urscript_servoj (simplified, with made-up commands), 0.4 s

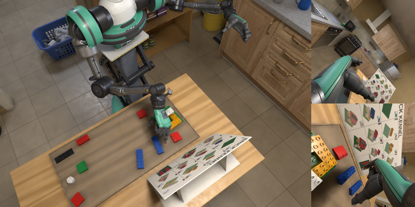R joints 31 13 -27 97 -16 -93 4, 550 -226 1000, -2 -58 -82, 100 4 -5, 72, tips 15 -13 123, 16 104 124, 6 44 74, -10 40 66, -22 39 60. L joints -11 44 32 106 -66 46 -149, 475 377 1190, 39 -92 -2, -92 -39 2, 96, tips 15 12 123, 21 -106 124, 4 -106 125, -13 -107 122, -28 -104 102. Torso joints 362. Base. Camera 892 -485 2014, -40 31 -86, 66 75 -4
right: servoj([0.5432, 0.2334, -0.4652, 1.6931, -0.2816, -1.6308, 0.0706])
right: rq_move(65)
right: set_thumb([0.015, -0.013, 0.123])
right: set_index([0.016, 0.104, 0.124])
right: set_middle([0.006, 0.044, 0.074])
right: set_ring([-0.010, 0.040, 0.066])
right: set_little([-0.022, 0.039, 0.060])
left: servoj([-0.1995, 0.7650, 0.5537, 1.8480, -1.1587, 0.7958, -2.5936])
left: rq_move(0)
left: set_thumb([0.015, 0.012, 0.123])
left: set_index([0.021, -0.106, 0.124])
left: set_middle([0.004, -0.106, 0.125])
left: set_ring([-0.013, -0.107, 0.122])
left: set_little([-0.028, -0.104, 0.102])
set_torso([0.362])
set_base([0.000, 0.000, 0.0000])

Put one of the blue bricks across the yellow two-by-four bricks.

right: servoj([0.6474, 0.1775, -0.5164, 1.4352, -0.3947, -1.6784, 0.3503])
right: rq_move(64)
right: set_index([0.016, 0.106, 0.123])
right: set_little([-0.021, 0.039, 0.060])
set_base([0.000, 0.000, 0.0007])
